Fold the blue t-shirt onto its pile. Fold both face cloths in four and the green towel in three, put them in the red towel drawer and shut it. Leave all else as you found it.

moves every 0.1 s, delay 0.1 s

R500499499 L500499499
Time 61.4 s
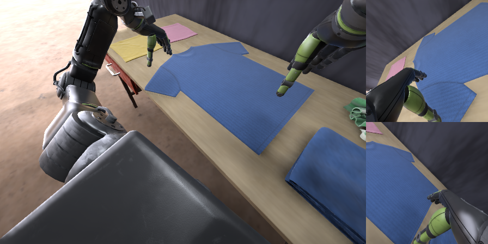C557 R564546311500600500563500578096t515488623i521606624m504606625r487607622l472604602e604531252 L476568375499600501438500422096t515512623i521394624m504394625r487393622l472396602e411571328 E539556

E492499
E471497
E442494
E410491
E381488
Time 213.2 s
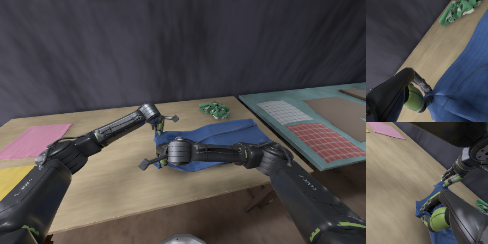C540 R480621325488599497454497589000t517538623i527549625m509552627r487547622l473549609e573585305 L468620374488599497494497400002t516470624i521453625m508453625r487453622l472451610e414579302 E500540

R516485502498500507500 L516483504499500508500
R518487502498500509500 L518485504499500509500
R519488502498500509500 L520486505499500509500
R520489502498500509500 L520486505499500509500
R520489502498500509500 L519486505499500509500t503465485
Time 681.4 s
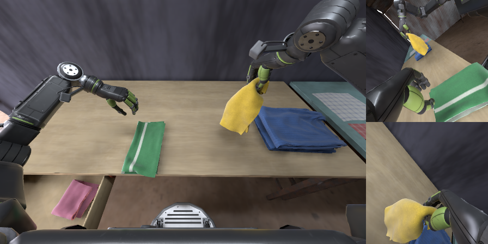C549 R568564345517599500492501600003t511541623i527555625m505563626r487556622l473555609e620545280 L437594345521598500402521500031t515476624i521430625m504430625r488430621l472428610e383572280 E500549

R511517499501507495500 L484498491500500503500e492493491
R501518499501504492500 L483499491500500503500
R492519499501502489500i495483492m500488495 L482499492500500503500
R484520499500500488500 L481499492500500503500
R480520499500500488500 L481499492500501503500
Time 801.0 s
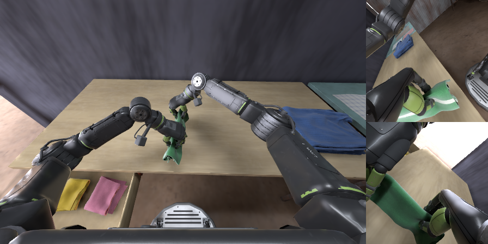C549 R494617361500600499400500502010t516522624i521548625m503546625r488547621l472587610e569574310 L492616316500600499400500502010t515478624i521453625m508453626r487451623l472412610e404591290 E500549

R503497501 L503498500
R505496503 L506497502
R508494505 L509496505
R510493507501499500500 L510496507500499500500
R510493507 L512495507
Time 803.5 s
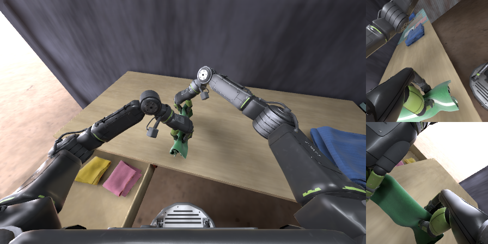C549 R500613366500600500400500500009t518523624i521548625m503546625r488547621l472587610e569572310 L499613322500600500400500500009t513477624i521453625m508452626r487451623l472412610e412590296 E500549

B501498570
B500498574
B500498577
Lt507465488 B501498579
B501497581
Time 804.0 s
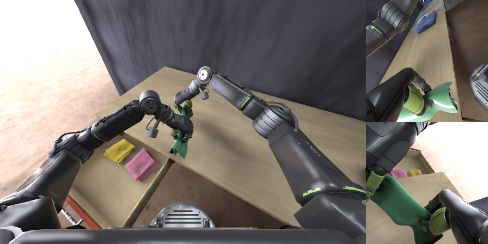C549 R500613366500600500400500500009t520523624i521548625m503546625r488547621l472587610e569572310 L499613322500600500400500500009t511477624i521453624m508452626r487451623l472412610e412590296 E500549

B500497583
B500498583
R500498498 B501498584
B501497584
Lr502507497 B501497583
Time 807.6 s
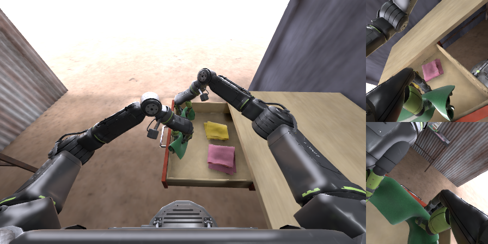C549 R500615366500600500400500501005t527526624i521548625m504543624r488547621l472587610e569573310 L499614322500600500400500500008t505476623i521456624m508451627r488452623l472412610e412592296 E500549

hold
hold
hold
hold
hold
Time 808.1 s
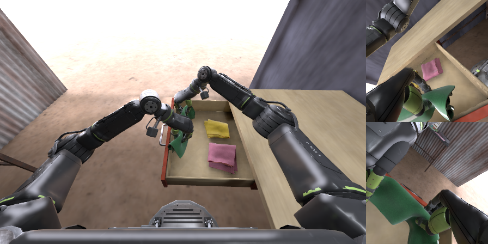C549 R500613366500600500400500501005t527526624i521548625m504543624r488547621l472587610e569571310 L499612322500600500400500500008t505476623i521456624m508451627r488452623l472412610e412590296 E500549

hold
L501500499
R501502499500500501500 L501502500500500501500
R502504500500500502500 L501504500500500503500
R503507501500500504500 L502507500500500504500
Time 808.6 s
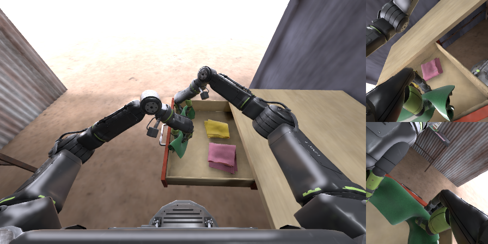C549 R500614366499600500400499501005t527526624i521548625m504543624r488547621l472587610e570572310 L499613322499600499400499501008t505476623i521456624m508451627r488452623l472412610e413590296 E500549

R503510501500500506500 L504510501501500505500
R503513501500500507500 L504513502501500507500
R503514502500500507500 L504514502500500508500
R504515503500501508500 L504515501500501508500
R504515502500501508500 L504516501501501509500
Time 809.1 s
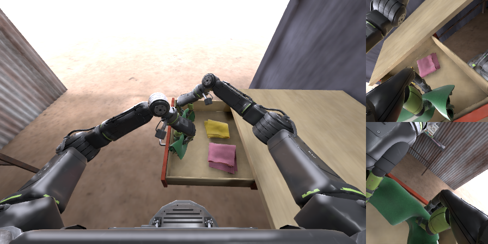C549 R501621367487599500401487501005t527527624i521549625m504544624r488547621l472587610e571580308 L500620323487599500401487501008t505477623i521456623m508451627r488452623l472412610e418590299 E500549

R502515501501500508500 L503515501501500509500
R501515501501500509500 L501515500501500509500
R499516499500500509500 L499516499501500509500
R498516499500500509500 L499516499501500509500
R500515499500500508500 L500515499500500508500
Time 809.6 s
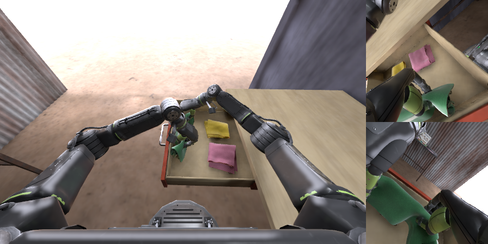C549 R501631368470595500405470502005t527528624i521550626m504544624r488547621l472587610e570588304 L500630324469595501405469502008t506477623i521456623m508451626r488452622l472412610e424590301 E500549

R502513499500500506500 L502513499500500506500
R506510499501500501500 L507510499500500501500
R510508498501500496500 L510508499500500496500
R513506499500500494500 L512507498501500494500
R513506499500500494500 L513506498501499493500
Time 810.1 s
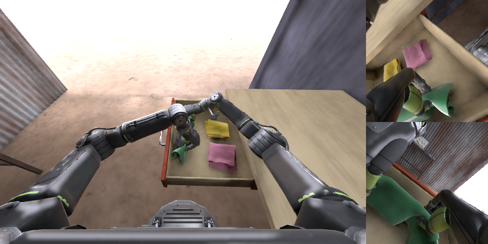C549 R505637368470595501405470502005t527528624i521550626m503544624r488547621l472587610e571590303 L504636324469595501405469502008t506477623i521456623m508451627r488452622l472412610e428593301 E500549

R513505499500500492500e505492503 L513505499500499491500
R511503499500500489500 L511503500500500490500
R510501499500500488500 L509502499500500488500
R509501498500500487500 L508502499500500487500
R509501499500500487500 L509501499500500487500
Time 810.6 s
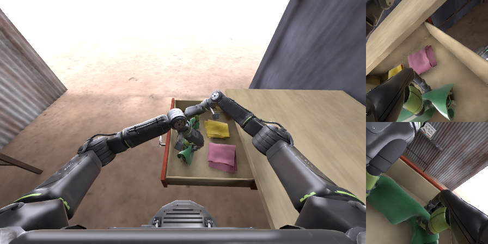C549 R512640368489599500401489502005t527527624i521550625m504544624r488547621l472587610e573586304 L511639324489599500401489502008t506476623i521456623m509451627r488452623l472412610e426598296 E500549

R509501499500500487500 L509501499500499487500
R507502499500500487500 L506503499500499488500
R503503499500500489500 L503505499500500489500
R497506499500500493500 L497507499500500492500
R493508499 L493509499
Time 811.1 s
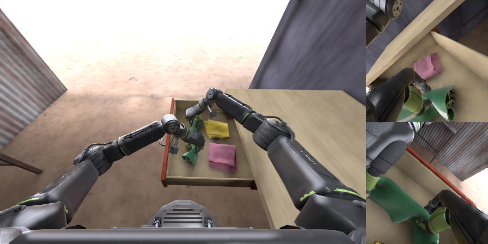C549 R516642368508600500400508502005t527527624i521549625m504543624r488547621l472587610e571582307 L515641324508600500400508502007t506475623i521455624m509450627r487451623l472412610e422604290 E500549

R493508499500500502500 L493508499500500503500
R494507499500500506500 L494506499500500507500
R496504499500500507500 L496504499500500507500
R498503499500500505500 L498503499500500505500
hold
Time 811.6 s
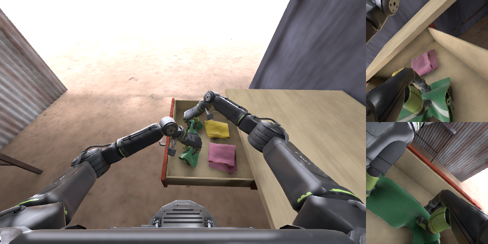C549 R512646368501600500400501502004t527527624i521549625m504543624r488547621l472587610e569585306 L511645324501600500400501502007t506475623i521456624m509450627r488452623l472412610e422603291 E500549

L499501499
hold
L499500499
hold
R500501499 L500501499
R500502499
R500502499 L499502499
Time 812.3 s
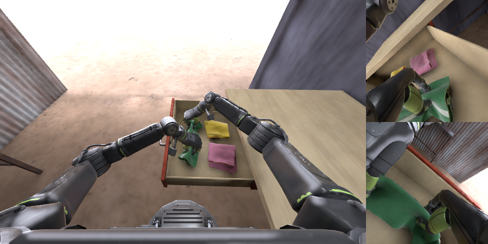C549 R512646368501600500400501502004t527527624i521549625m504543624r488547621l472587610e569586306 L511645324500600500400500502007t506475623i521456624m509450627r488452623l472412610e422603292 E500549

R500502499
R500503499
L500502499
hold
hold
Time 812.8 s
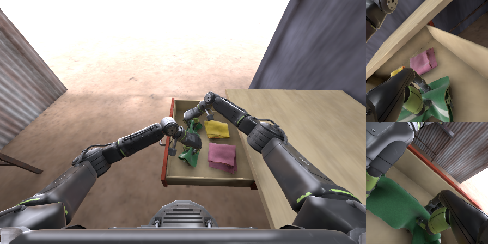C549 R512646368501600500400501502004t527527624i521549625m504543624r488547621l472587610e568586306 L511646324500600500400500502007t506475623i521456624m509450627r488452623l472412610e423603292 E500549

R501503499
L499502499
hold
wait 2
R500503499500500501500t492527490i498485493m501499499r499504502l500502499 Lt511471491i498510495m496509494r500501499l501498499
Rt490507499i500508502m499520504r497518504l500503499 Lt509491499i500487503m496492499r498483503l501497499
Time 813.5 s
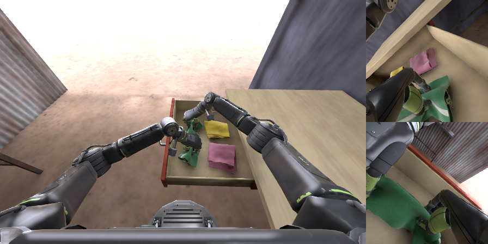C549 R512646368500600500400500502005t527527624i521550625m504544624r487547622l472587610e568586306 L511646324501600500400501502008t506475623i522455624m507450627r487451623l472412610e423604292 E500549

Rt488482501i500531503m499539504r498537502l500506498 Lt509516502i501461504m497468500r497462502
Rt489474501i500539501m500546501r500539500l501506498 L500501499t508525501i499456501m499460499r498458499l501497499
Rt490469499i499532497m501532497r501526498l501506498 Lt506529500i498467498m499465497r499466496l501496499
Rt493477497i500518496m501514497r501513497 Lt504522498i497475494m500476495r502481495l501496499
Rt495485497i500506498r501506498 Lt503514498i497483495m500485496r504489495l500496498
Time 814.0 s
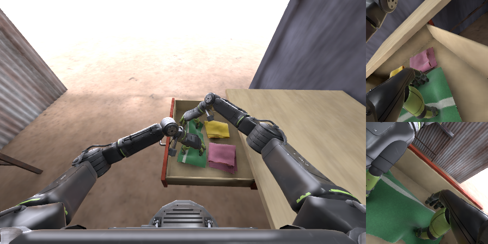C549 R512647368500600500400500502084t513495623i521593625m504594625r487591622l472594607e568586305 L511647324500600500400500502087t516505624i520403624m504403623r486403621l473407608e422604291 E500549

Rt498494498r501504499 Lr503496498
R500499499t502505501 Lt500499500i500501501m500497500r501503501
R500501499t503508502 L500501499t498492502i502512503m500504502r499511503l500504502
R500503499t503507502 L500502499t498485503i502515504m500508503
R500503499 L500502499t499482502i501515502m500509502r499507501
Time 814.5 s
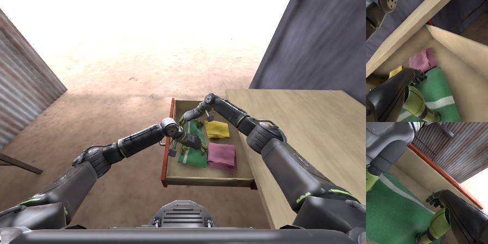C549 R512648368500600500400500502081t514498624i521594625m504594625r487594622l473594607e568587305 L511647324501600500400501502083t516502625i521406625m504401624r488408622l472408608e422604291 E500549

R500503499t501503500 L500502500t500484501
R500504499 L500503500t500491500i500506500m500504500r500502500l500501500
R500504499 Lt500497499i500504500m500504500r500504500l500504500
R500504499t501503501 Lt500500499r500505500l500504500
Lt500501499i500503500m500503500r500506500l500504500
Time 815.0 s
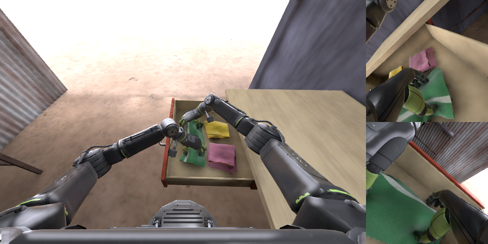C549 R512649369500600500400500502081t514498624i521594625m504594625r487594622l473594607e567587306 L511648324501600500400501502062t515490625i521415626m504410625r488414622l473414609e423604291 E500549

R500503498t501504501 L499503499i500504500m500504501r500506500l500504500
R500504498 Lr500505500l500504500
Lm500503500r500504500l500503500
Rt502505501 Lr500504500l500502500
L498503500l500502500
Rt502506501 Lm500501500
L499503500i500502500
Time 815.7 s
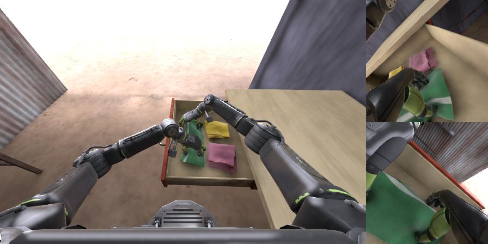C549 R512649369501600500400501502081t515498624i521594625m504594625r487594622l473594607e566587306 L512648324501600500400501502059t515491624i521418625m504414625r488421622l473420609e423604291 E500549

Rt502506501
Rt502506501
Rt502507501 Lt500499500r500502500
L498504500
R500503498
L498503499m500501500l500501500
hold
R500504498t502507501
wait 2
Rt502507502
R500503498
hold
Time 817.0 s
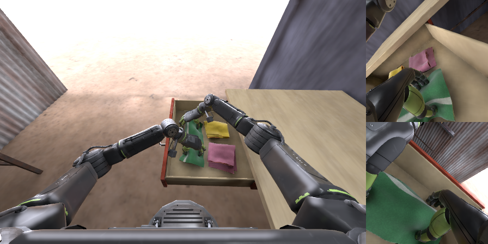C549 R512649369501600500400501502079t515500625i521594625m504594625r487594622l473594607e566587306 L512648324501600500400501502059t515492624i521419625m504415625r488422622l473421609e423604291 E500549

L499504500
Rt502506500
hold
L498503500
hold
hold
hold
Rt502505500
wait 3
R500504498
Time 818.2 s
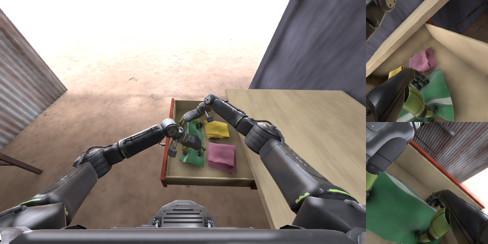C549 R512649369501600500400501502079t515500624i521594625m504594625r487594622l473594607e567587306 L512648324501600500400501502059t515492624i521419625m504415625r488422622l473421609e423604291 E500549

Rt502504501
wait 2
R500503498500500502500t502493501i500510499m500511500r500511500l500507496 L500502499500500505500l500499500
R501502498499500504500t502489499i500512499m500513500r500509500 L500501499500500509500i500499500r500498500l500497500
R502502498499500505500t502488498m500510500r500508500l500507497 L501500499500500510500i500498500m500501501r500495500l500496500
R503503498500500505500t502489496r500504500l499506497 L501500499500500510500i500498500r500494500
R504502499500500505500l499506497 L501500499500500510500i501498500r500494500l500497500
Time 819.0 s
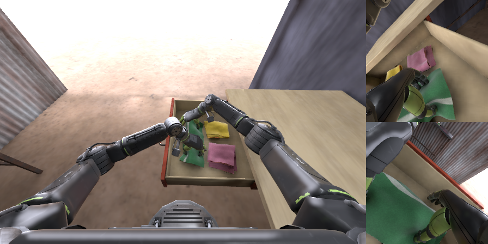C549 R512649369497600500400497502096t516491624i521606624m504606625r487605622l473600605e568588305 L512647324490600501400490502059t515491624i521419625m504415625r488420622l472418609e427602295 E500549

R504502499500500505500 L501499499500500510500i501497500m500502500l500497500
R502501498499500505500t501498499 L501499499500500510500
R502501498499500505500t500501501 L501499499500500510500
R502501499500500504500t501503501 L501499499500500510500
R503500499500501504500t501504502 L501499499500500510500i500498500
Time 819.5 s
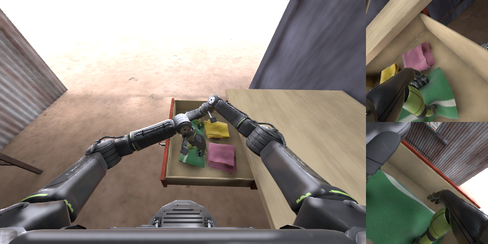C549 R512648369489599500401489501096t516487622i521606624m504606625r487607622l472604602e568589304 L512646324474597501403474502059t515490624i521417625m504416625r488415622l472414609e434598299 E500549

R502501498500501505500t500505501 L501500499500499510500r500501500
R502501498500500505500t500505501 L501499499500500510500
R502501499 L502499499500500509500
R502501499500500503500t500503501 L502500499500500507500m501501501
R502501498 L503500499m501501501
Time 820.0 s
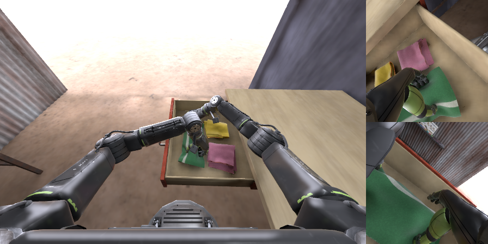C549 R513647369484599500401484502096t516491623i521606624m504606625r487607622l472604602e570590304 L513645324459591501409459502058t515490624i521417625m504417625r488416622l472414609e442595302 E500549

R503502498 L505500499i500497501
R504502498 L506501499
R505502498t499500500 L506501499i500497500m500499500
R506503499 L506500499m500498500
R506503499 L506499499
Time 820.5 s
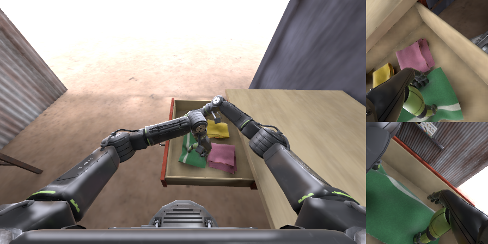C549 R515647368483598500402483502096t516495624i521606624m504606625r487607622l472604602e571590303 L517645324457590501410457502058t515490624i521416626m504419626r488416622l472414609e446594302 E500549

R506502498 L506499499m500497500
R507503498 L507500499
R506502499 L507500499
R505501499 L506499499i501500500
R506501499 L506499499m500498500
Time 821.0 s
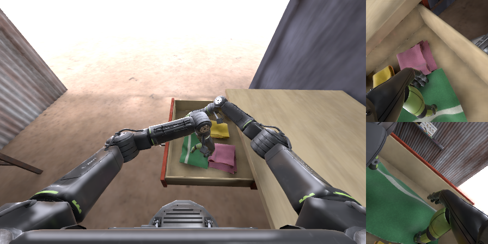C549 R517647368483598500402483502096t515494624i521606624m504606625r487607622l472604602e572590303 L520645324457590501410457502059t515490624i521415625m504417625r488416622l472414609e449594302 E500549

R505501499 L506499499
R503501499t501497499 L504499499i499500500m499498500
Li499501500
Lm500501500
R501501498t501498500
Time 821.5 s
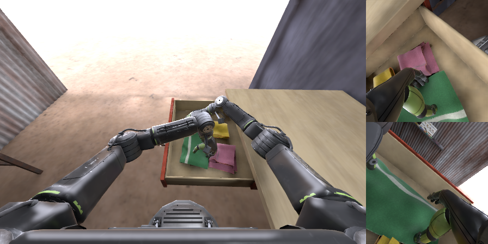C549 R518648368482598500402482502096t516495624i521606624m504606625r487607622l472604602e573590302 L522645324457590501410457502060t515490624i521416625m504415625r488416622l472414609e451594302 E500549

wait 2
R501501499
hold
Rt501497499 L498500500
hold
Rt502497499
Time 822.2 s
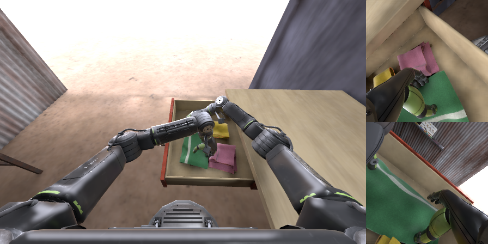C549 R518648368483598500402483502096t515495624i521606624m504606625r487607622l472604602e573590302 L521645324457590501410457502059t515490624i521416625m504416625r488416622l472414609e451594302 E500549

Rt502498500
hold
hold
hold
hold
hold
Rt502497499
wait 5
Rt501498500
hold
hold
hold
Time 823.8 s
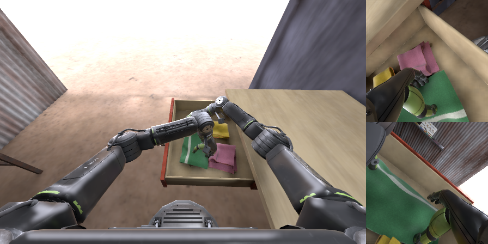C549 R518648368483598500402483502096t516494623i521606624m504606625r487607622l472604602e573590302 L522645324457590501410457502059t515490624i521416625m504416625r488416622l472414609e451594302 E500549

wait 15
Rt500498499
hold
hold
hold
hold
Rt501498500
hold
hold
R500497499 L497496500
R500494499 L495492500
R500489500 L493488499500500499500
R499485500500501499500t500498500 L491485498500500497500
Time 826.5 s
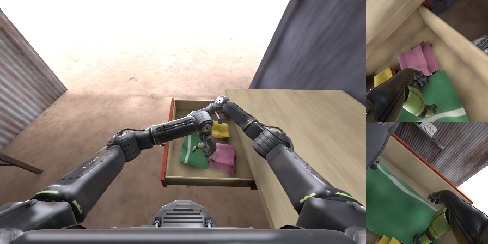C549 R518646368482598500402482502096t517492623i521606624m504606625r487607622l472604602e574590302 L520642324458591501409458502059t515490624i521416625m504416625r488416622l472414609e448593303 E500549

R498481500500502497500t499496500 L487482498500500493500
R497479501500502496500 L485479498499500490500
R498478503500503496500 L484479497499499489500
R499478505499505496500 L484480495500499490500
R500479507499508497500e505486505 L484482493500500492500
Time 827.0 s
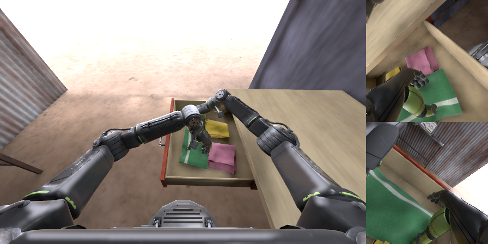C549 R518636369488599500401488506096t516488623i521606624m504606625r487607622l472604602e577585304 L514633322472596500404472501059t515490624i521416625m504416625r488416622l472414609e434594301 E500549

R501479508500511497500 L483483493499500493500
R502479509500512497500 L482484492499500493500
R501479510499512498500 L482484491500500494500
R501479510499512498500 L482484491500500494500
R502480510500512497500 L482484492499500494500e475496492
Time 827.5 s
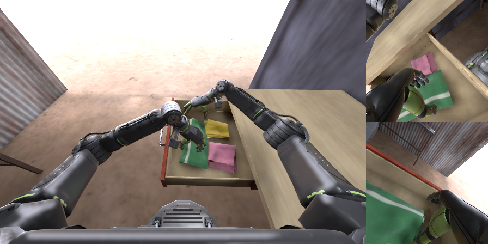C549 R519625375493600500404494527096t516488623i521606624m504606625r487607622l472604602e580578305 L505624318485599500401485502059t515490624i521416625m504416625r488416622l472414609e420595297 E500549

R502479510500512497500 L482484492499500494500
R502480510500512498500 L482484492500500494500
R502483509500510498500 L484487492500500495500
R502484507500508498500 L487488493500500495500
R501488505499506498500 L490491495499500496500
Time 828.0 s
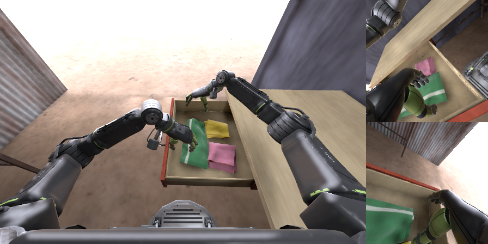C549 R521616381498600501412498547096t516488623i521606624m504606625r487607622l472604602e581573307 L497617314496600500400496502059t515490624i521416625m504416625r488416622l472414609e408593292 E500549

R501491503500505499500 L493494496499500498500
R500495501 L497496498500500499500
hold
R500499499500500500500
hold
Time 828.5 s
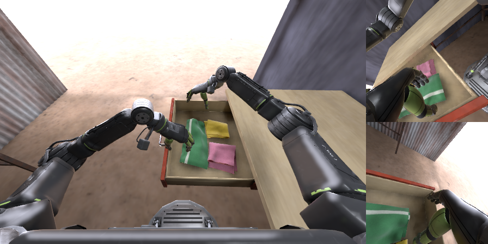C549 R521613382499600500415499552096t516488623i521606624m504606625r487607622l472604602e580571308 L494615313500600500400500502059t515490624i521416625m504416625r488416622l472414609e406593290 E500549

hold
hold
hold
R499499499
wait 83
R500500497500498500500t499510501i500492501m500494500r500494500l500496502 L504501500t500495500i500505500m500505500r500504500l500504500
R501502496500496500500t499517501i500484501m500488500r500488500l500491505 L507503500t500491500i500504500m500502500
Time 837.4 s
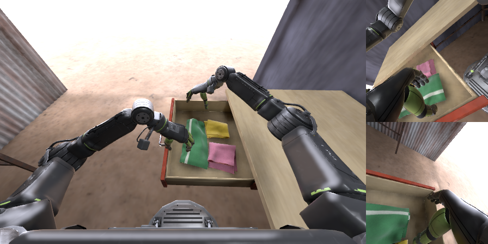C549 R521613382499600500413499550092t515494624i521600625m504603625r487603622l472602604e580571308 L495615313500600500400500502054t515488624i521419625m504419625r488418622l472417609e407593291 E500549

R502505494500494500500t500516501i500486501m500488500 L511504501500499500500t500496500i500504500m500504500
R502507493500492500500t500513500i500488500m500488500r500490499l500494503 L514506502t500490499i500505499m500503499
R502508491500490500500t500514500i500488500m500488500r500489500l501491503 L517508504500499500500t500501500i500501500m500502500r500501500
R503509490500489500500t500506500i500489500m500488500r500488500l501490502 L519509504500498500500
R504511490500488500500t500505500i500495500m500488500r500488500l500488501 L520509504
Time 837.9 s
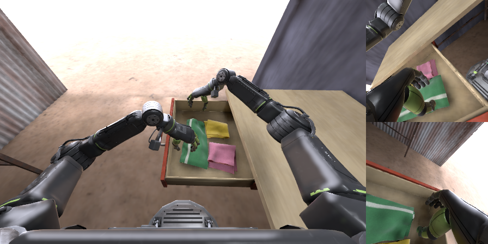C549 R522617378500600500407500536054t515514624i521580626m504584625r487586622l473588609e580574307 L503619315500600499400500499046t515483624i521422625m504421625r488421622l472418609e414596293 E500549

R503511490500488500500t500503500i500496500m500495500r500495500l500495500 L521510504501499500500
R502510489500488500500m500496500r500495500l500495500 L521510504501499500500
R502510489500488500500t500501500m500499500l500497500 L520510504501498499500
R502512490500489499500t500507499i500495499m500496499 L518512503
R502514491500490499500t500503500i500498500m500499500 L515514503500499500500
